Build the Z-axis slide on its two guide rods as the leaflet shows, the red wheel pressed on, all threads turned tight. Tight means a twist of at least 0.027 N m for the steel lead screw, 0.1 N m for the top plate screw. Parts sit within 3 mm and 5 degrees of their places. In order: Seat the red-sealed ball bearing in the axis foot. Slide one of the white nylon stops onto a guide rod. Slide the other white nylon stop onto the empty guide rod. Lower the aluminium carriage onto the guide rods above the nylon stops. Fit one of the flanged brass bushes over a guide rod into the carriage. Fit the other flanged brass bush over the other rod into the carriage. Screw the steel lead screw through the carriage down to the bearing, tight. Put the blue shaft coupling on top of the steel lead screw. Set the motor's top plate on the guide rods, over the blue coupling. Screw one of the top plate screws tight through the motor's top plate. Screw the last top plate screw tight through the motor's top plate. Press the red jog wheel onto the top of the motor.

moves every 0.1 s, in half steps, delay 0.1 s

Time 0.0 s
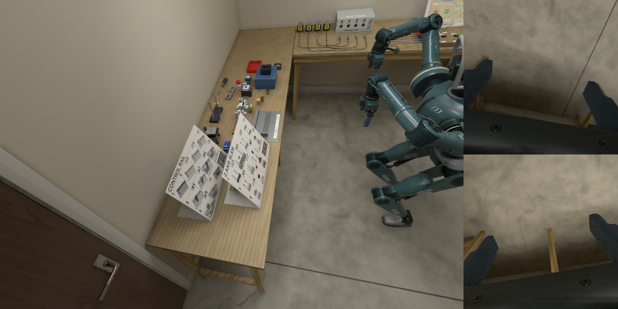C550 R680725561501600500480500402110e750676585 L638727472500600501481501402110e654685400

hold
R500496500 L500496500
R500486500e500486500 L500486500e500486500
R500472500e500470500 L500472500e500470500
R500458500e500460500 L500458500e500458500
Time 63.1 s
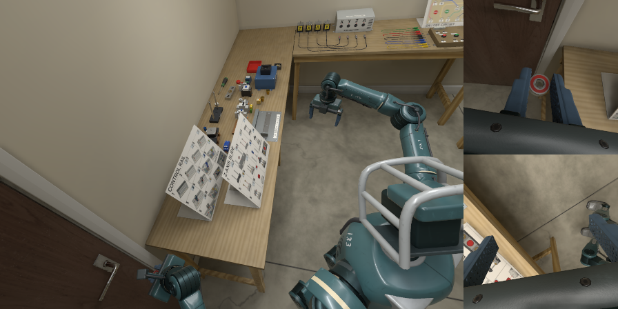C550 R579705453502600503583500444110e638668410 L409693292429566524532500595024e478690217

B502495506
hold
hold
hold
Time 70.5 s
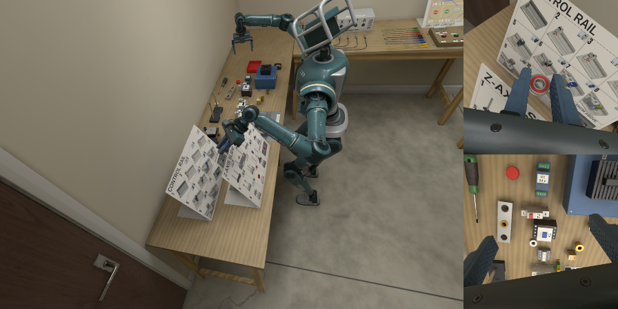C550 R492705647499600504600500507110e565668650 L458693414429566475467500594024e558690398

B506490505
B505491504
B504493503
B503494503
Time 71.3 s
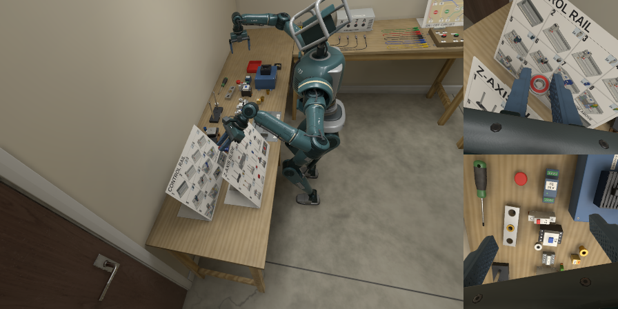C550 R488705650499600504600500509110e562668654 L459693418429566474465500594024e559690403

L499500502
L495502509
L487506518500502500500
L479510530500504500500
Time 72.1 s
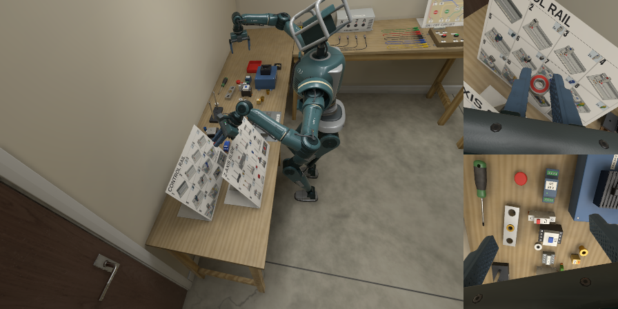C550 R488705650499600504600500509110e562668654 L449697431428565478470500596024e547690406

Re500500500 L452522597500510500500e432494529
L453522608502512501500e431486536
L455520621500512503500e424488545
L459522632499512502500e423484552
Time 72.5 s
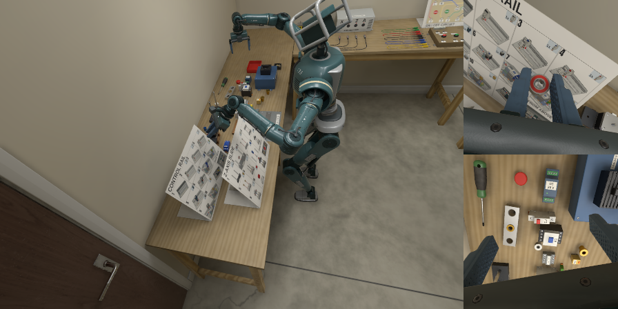C550 R488705650499600504600500509110e562669654 L439702454426565483478500598024e531688414

L465524640500512500500e421478563
L473520644502512501500e425478567
L481522646500512503500e430476574
L490524645500512503500e436470582
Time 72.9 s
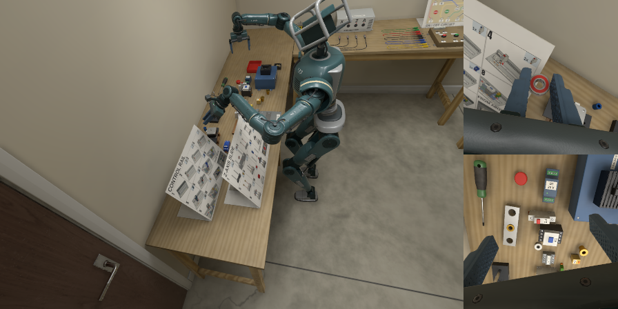C550 R488705650499600504600501509110e562668654 L432707486424564490487500599024e514683429

L497522646499512502500e442468590
L505520643500510500500e448464598
L513520639502510501500e458464599
L520520632502510501500e467468599
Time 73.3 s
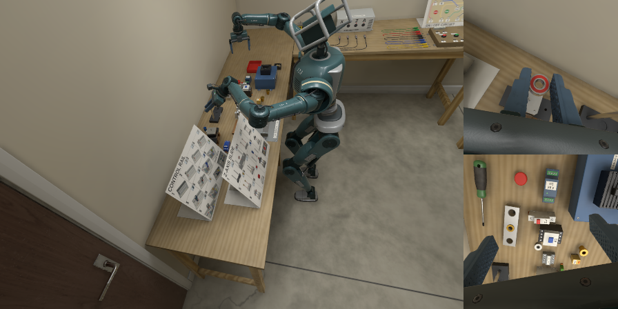C550 R488705650499600504600500509110e562669654 L433711517423563496494500600024e503676450

L522520623500508500500e475470598
L526520616500508500500e484470597
L530520606500508503500e492472594
L530518596500506503500e499474587
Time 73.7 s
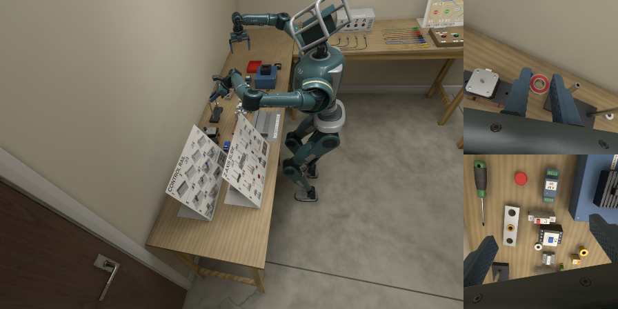C550 R488705650499600504600500509110e562669654 L438716542422562500500500600024e499669471

L530516585500506500500e502480579
L529514576500506500500e507482570
L527514566500504500500e510484562
L523510555500504500500e511486555
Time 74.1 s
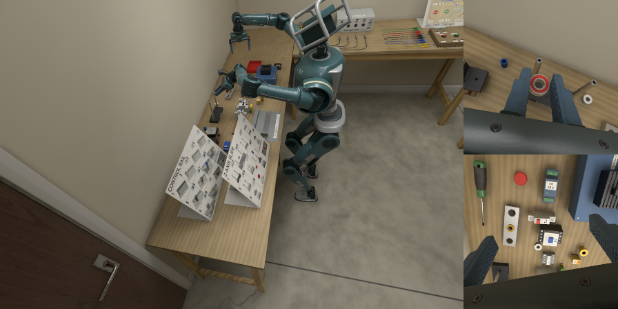C550 R488705650499600504600500509110e562668654 L444719559422562503504500600024e501665487

L521508545500504500500e510490543
L516508533500504500500e509492532
L511504523e506496521
L507502514e504498511
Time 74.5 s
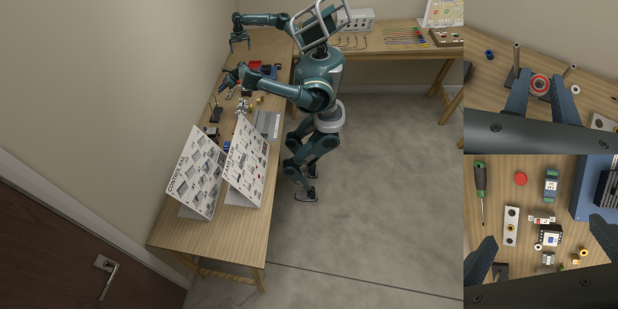C550 R488705650499600504600500509110e562668654 L448721567422562505506500600024e503663494

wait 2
L500500500
hold
L500504500
L494518500
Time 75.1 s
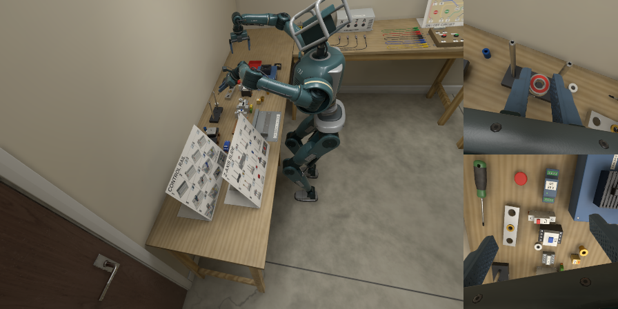C550 R488705650499600504600500509110e562669654 L448721568422562505506500600024e503663495

L489536501
L483554501
L480564501502500501500
L477570501
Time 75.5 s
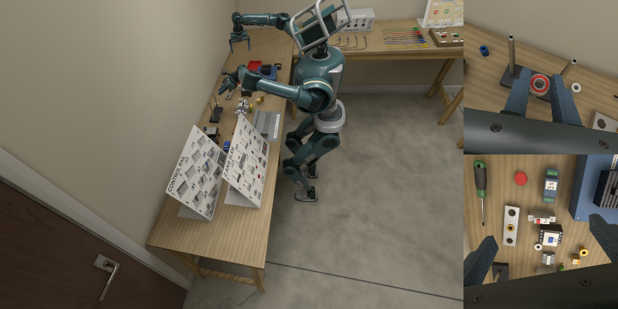C550 R488705650499600504600500509110e562669654 L445730568422562505506500600024e501670497

L477570501
L479570500e495540514
L480566501
L483560501
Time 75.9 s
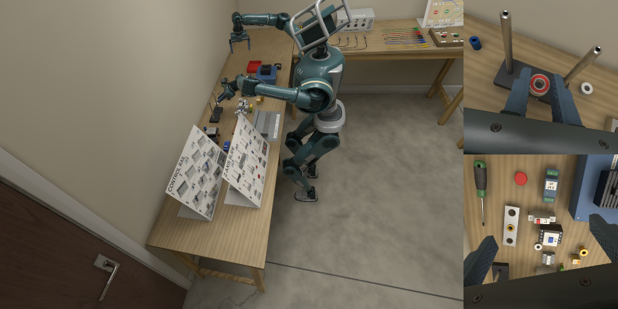C550 R488705650499600504600500509110e562668654 L440745568421561505506500600024e499680500

L489554501
L492548501
L492546501
L492542501
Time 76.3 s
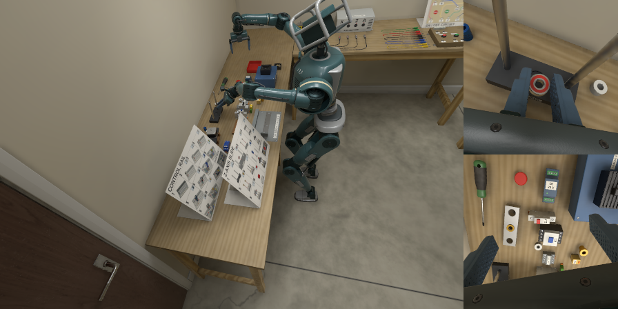C550 R488705650499600504600500509110e562668654 L438757568421561505506500600024e499688503

L494536500
L497520500
L500506500
hold
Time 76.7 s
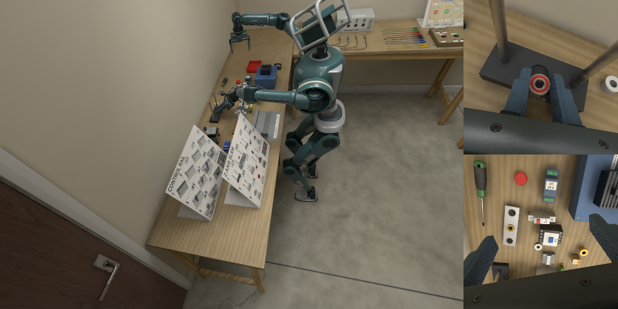C550 R488705650499600504600500509110e562668654 L437763568421561505506500600024e500691504

hold
L483506501
L466512502
L466516502
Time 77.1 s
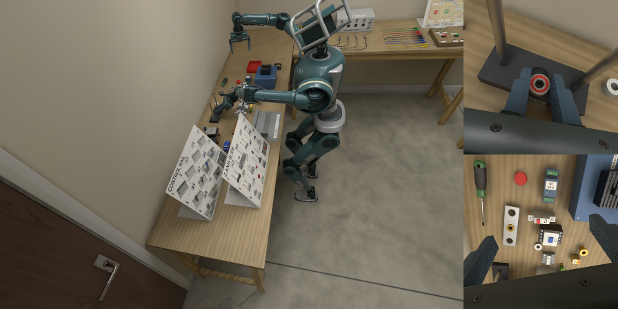C550 R488705650499600504600500509110e562668654 L433764569421562505506500600024e500694505

L476518503
L490518502
L497516500
L500510500
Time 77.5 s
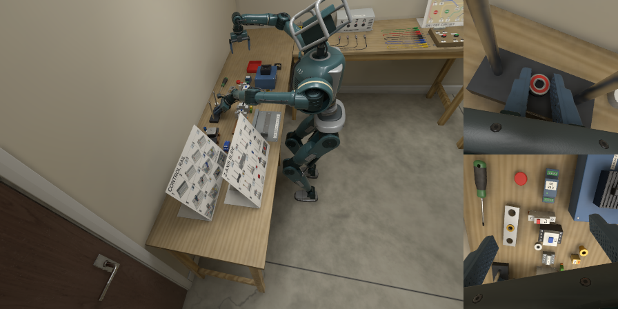C550 R488705650499600504600500509110e562668654 L430768569421562505506500600024e501698506

L500504500
hold
L500502500
L500502500501500498511
hold
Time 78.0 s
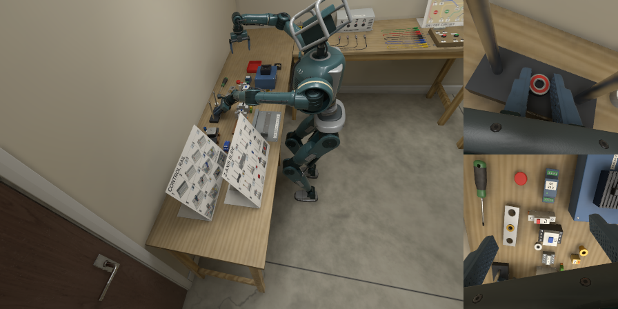C550 R488705650499600504600500509110e562668654 L430768569421561505506500600025e501698507

hold
hold
L500500500
L503484500e498480499
R500500500500500500460 L507462498
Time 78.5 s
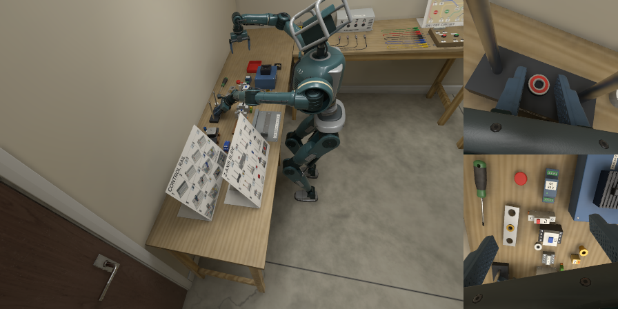C550 R488705650499600504600500509110e562668654 L430768569422562505506500600035e501697506

R500500500500500500460 L517444496500500497500
R500500500500500500460 L530436497500500494500
R500500500500500500460 L540422497499500492500
R500500500500500500460 L546412496498500490500
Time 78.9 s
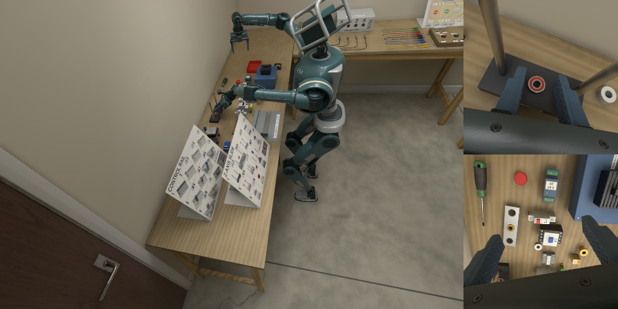C550 R488705650499600504600500509085e562668654 L435756568423564505507499600035e499685501

R500500500500500500464 L549410493498500490500e504426471
R500502497 L550414488498502490500e506430468
R499518492 L551418478498502487500e507434458
R496536483 L552424468498504487500
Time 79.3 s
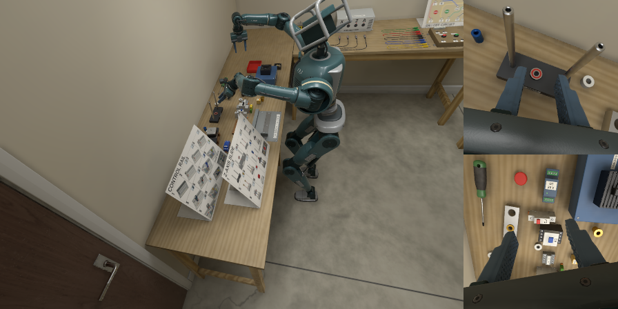C550 R488706650499600504600500509049e562669655 L446737567428569506508500600035e500670494

R494556471504496501500 L551432457498506487500
R490566457509492502500 L549440447498508485500
R486568443513488503500 L550446434496508483500
R484566433519482506500 L550452424496510483500
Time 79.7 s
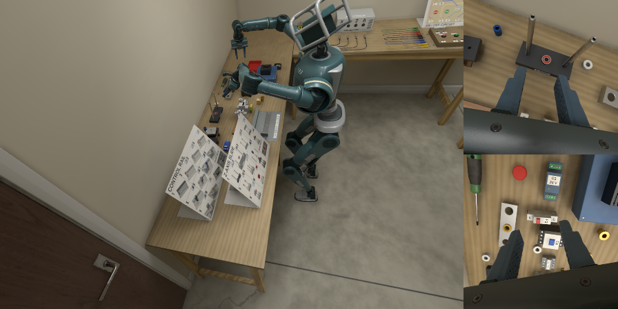C550 R487718642498600508599501513044e560673655 L457722557436576508513500599035e502660478

R484566430520480507500 L550456419496512483500
R484566430520480507500 L551458417496512483500e529476406
R484564430520480507500 L551458414493512483500
R484564430519480506500 L550458416493512483500
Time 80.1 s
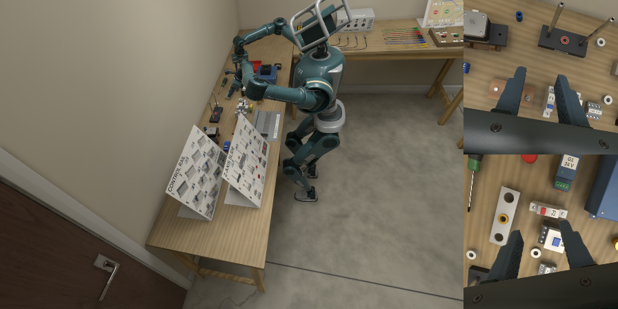C550 R484733627491597522596502528044e553676651 L468713539446583511521501598035e508655458

R483564429519482506500 L550460416496512483500
R481566430520482507500e449512455 L551460414496512483500
R484564430520480507500 L551458414495512482500
R486562434519480506500 L550458416495512482500
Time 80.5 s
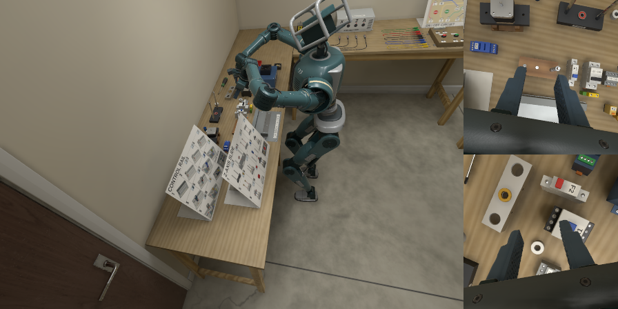C550 R480747612482592535591502541044e542679641 L480704521457589512530501595035e518656439

R487564451516484506500 L547460419496512483500
R491564474512488505500 L543462426496510486500
R497554495507492504500 L536470441495508488500
R499540507 L524480460498506490500e525506474
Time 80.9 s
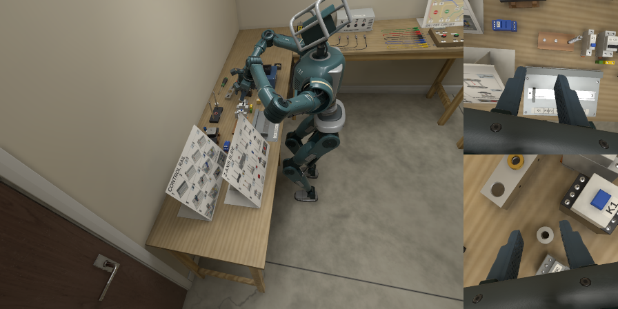C550 R478761603475587542586500551044e536685634 L490695505468594513538500592035e526660426

R499522507 L511490481
L504498493
L501500498498500499500
R502500501
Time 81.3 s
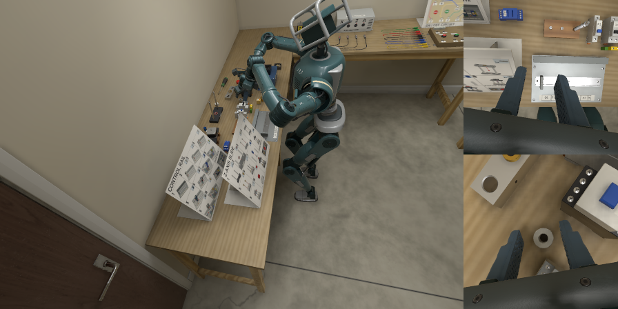C550 R478765604474587542585500552044e535687634 L492693501471595513540499592035e528660424

R500502500 L499500502
R500518497
R501536496
R503538497
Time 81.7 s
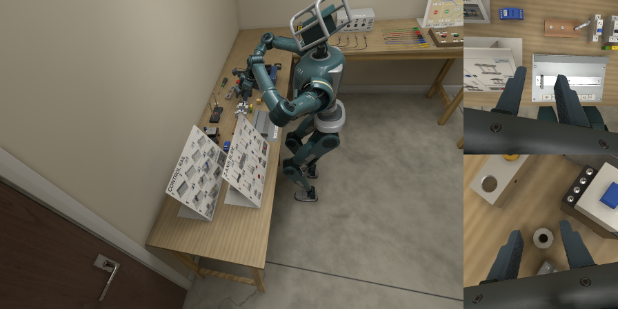C550 R478767604474587542585500552044e535689634 L492693501472595513540500592035e528660424

R501530498
R500516500
hold
hold
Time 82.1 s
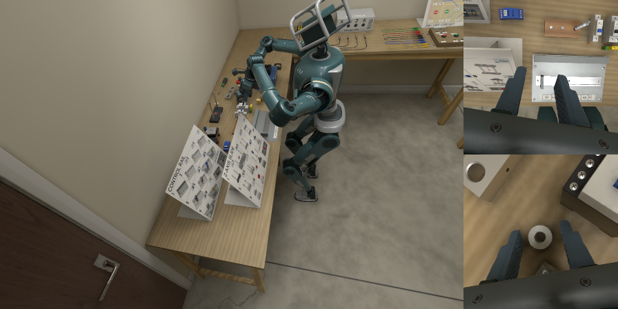C550 R478773604474587542586500552044e534692633 L492693501472595513540500592035e528660424

R500500500501500498460
R500500500501500498460
R500500500500500500460
hold
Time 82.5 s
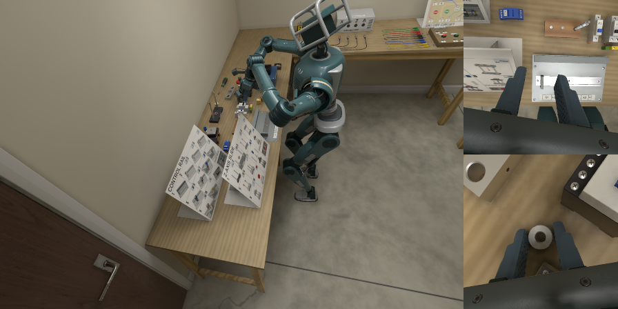C550 R478773604474587543585500552027e534692633 L492693501472595513540500592035e528660424

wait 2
R500498500
R497486497500496500500
R493472496500490500500
R483466493500480500500e502476501
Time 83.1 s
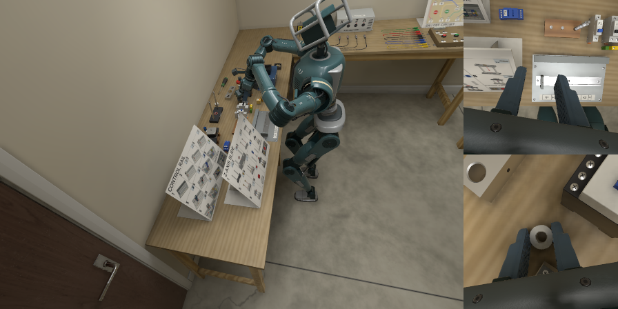C550 R478771603473587542584500554026e535690634 L492693501472595513540500592035e528660424

R474468490500472500500e503474503
R471470488500466500500
R469468486500464500500
R468466485500464500500
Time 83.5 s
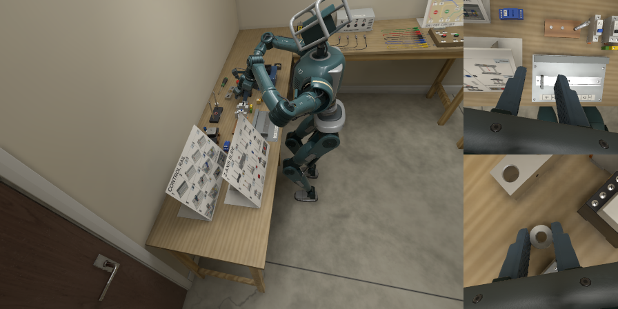C550 R472764601465587535571500571026e536685635 L492693501472595513540500592035e528660424

R466466484500464500500
R468464482500462500500
R468462482499462502500
R468462482499464502500
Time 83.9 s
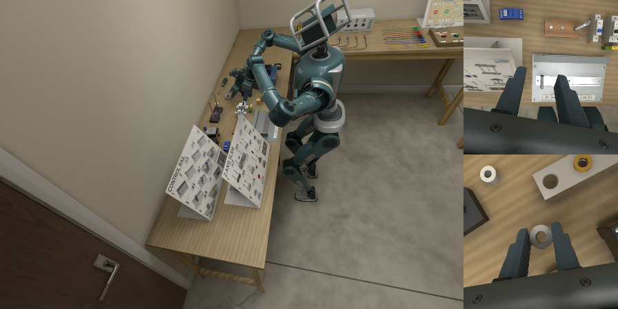C550 R465756597457587524548500588026e537682636 L492693501472595513540500592035e528660424

R468462482500464500500
R467458479500464500500
R466458478502464501500e501482496
R466458478502462501500e500484494
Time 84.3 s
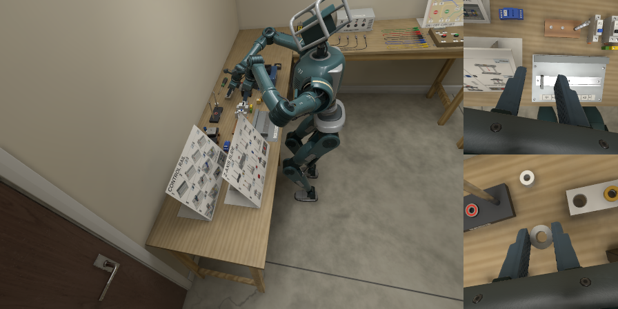C550 R458747593451587511523500597026e538678636 L492693501472595513540500592035e528660424

R467458479500462500500e498492496
R466456478498464499500e497492492
R463454476500464500500e492492485
R459450474500464500500e486498480
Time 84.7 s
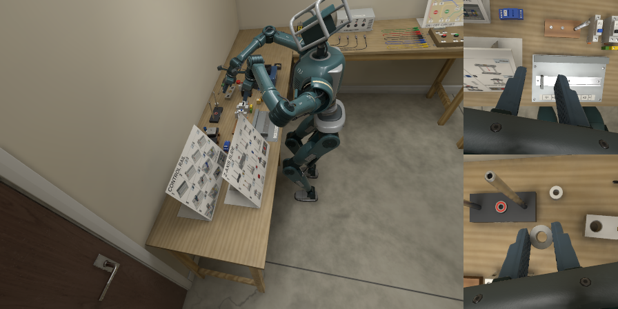C550 R451738588450587498496500600026e537677634 L492693501472595513540500592035e528660424

R459448474500468500500
R467458479500474500500
R476472485502482501500
R488486492
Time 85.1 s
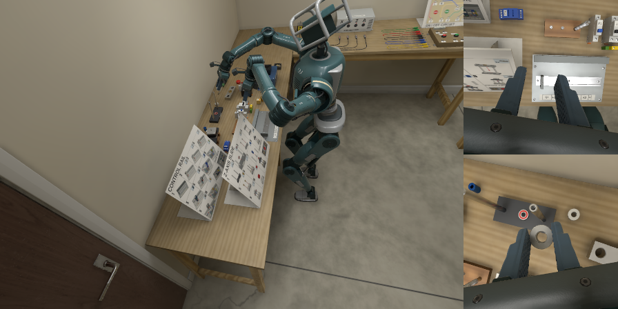C550 R443728583452587487474500597026e533677629 L492693501472595513540500592035e528660424

R496496499500498500500
hold
hold
R484502494
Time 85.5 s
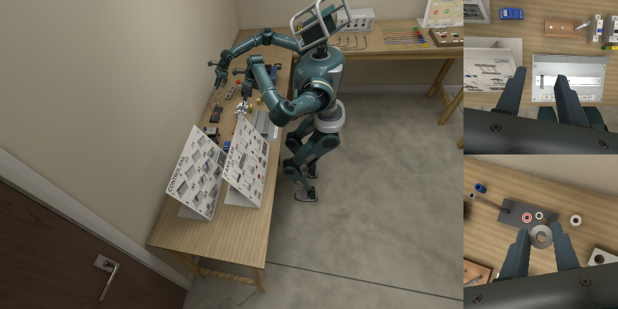C550 R442727583452587486472500596026e533677628 L492693501472595513540500592035e528660424

R467504489
R465510488
R475514492
R489518498
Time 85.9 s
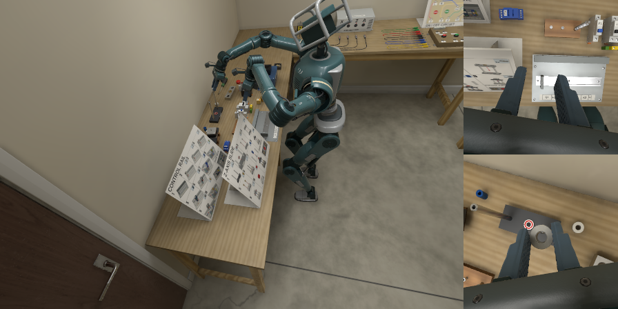C550 R436729580452587486472500596026e529679622 L492693501472595513540500592035e528660424

R496520502
R499530502
R500542500
R500556500
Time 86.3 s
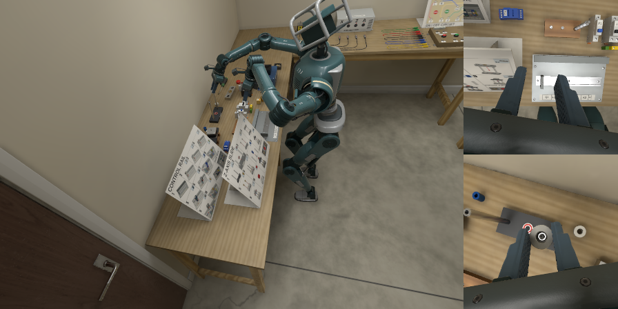C550 R435734580452587486472500596026e529683621 L492693501472595513540500592035e528660424

R500570500
R500580500
R502582501
R502582501
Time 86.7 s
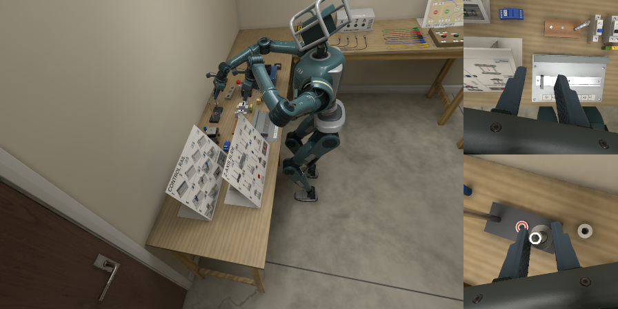C550 R435750580452587486472500596026e528691621 L492693501472595513540500592035e528660424

R502576501
R500562500
R500544500
R500528500
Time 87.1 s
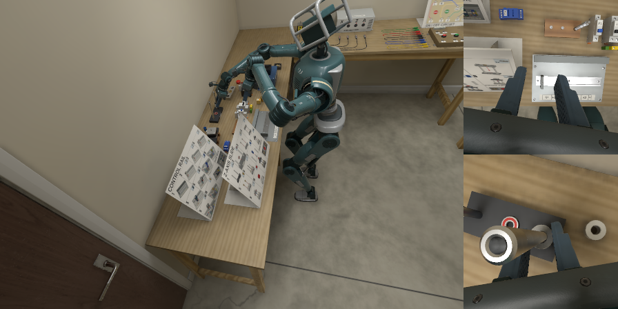C550 R435764580452587486472500596026e527698619 L492693501472595513540500592035e528660424

R500520500
R500510500
hold
hold
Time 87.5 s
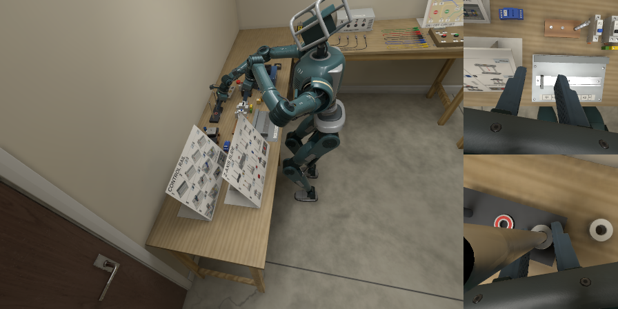C550 R435767580452586486472500596026e527700618 L492693501472595513540500592035e528660424

R503504500501500498518
hold
R500502500
hold
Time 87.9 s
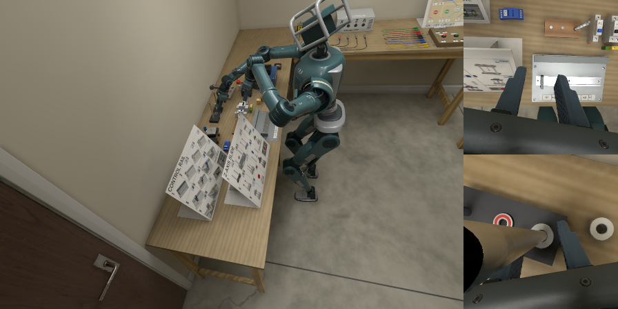C550 R435768581452587486472500596044e527700618 L492693501472595513540500592035e528660424

R507492504
R519482509
R533468521
R547456528
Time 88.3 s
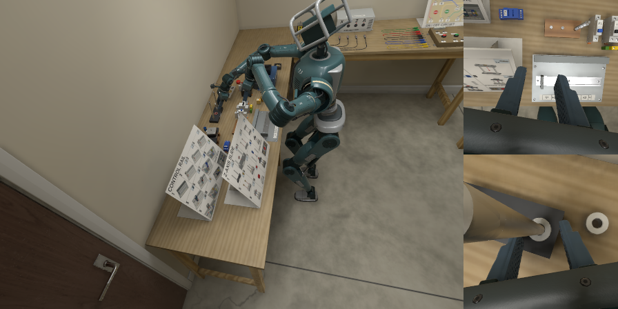C550 R439764583452587486472500596044e529696624 L492693501472595513540500592035e528660424

R536462537500504500500
R503486548500508500500
R472512553500508500500
R449524549500506500500
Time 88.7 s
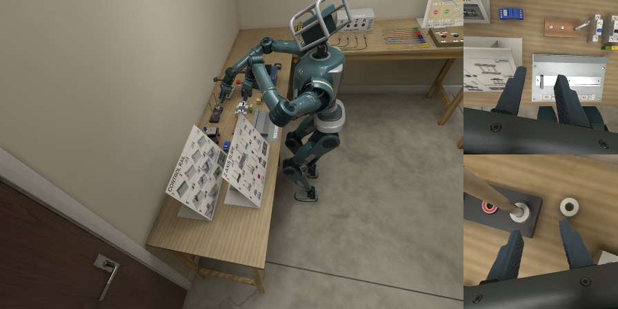C550 R441761592451587489476500597044e533694631 L492693501472595513540500592035e528660424

R449524537500504500500
R461518527
R476510516500502500500
R488504508
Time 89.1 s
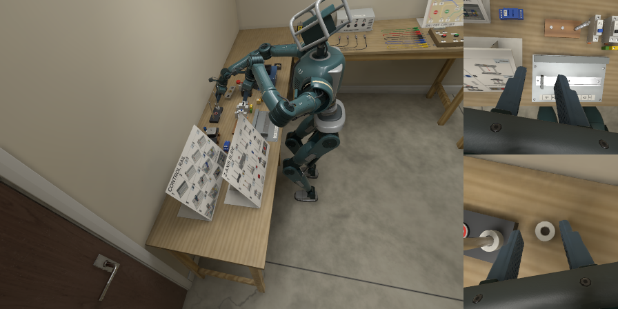C550 R432765599451587489478500598044e529700623 L492693501472595513540500592035e528660424

hold
hold
hold
R498518499
R500534497
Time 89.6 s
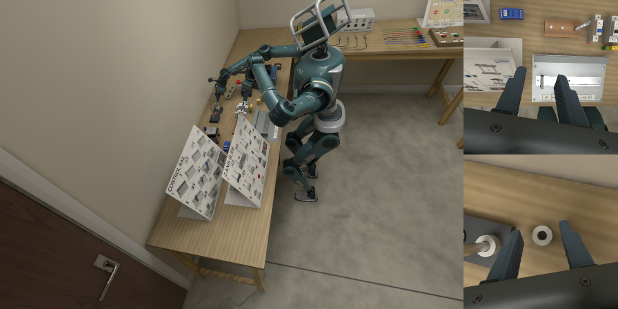C550 R431765599451587489479500598044e529701622 L492693501472595513540500592035e528660424

R500538497
R498528499
R500516500
hold
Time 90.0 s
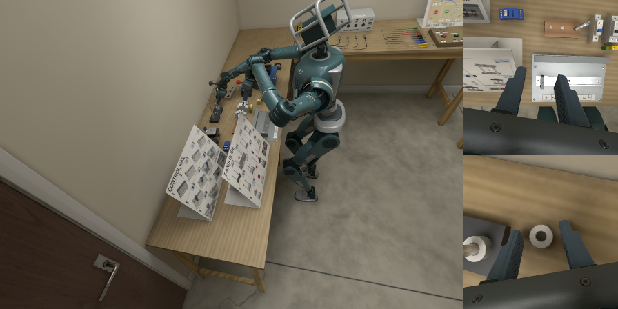C550 R431772598451587489479500598044e529704620 L492693501472595513540500592035e528660424

hold
R500500500500500500460
R500500500500500500460
R500500500500500500460
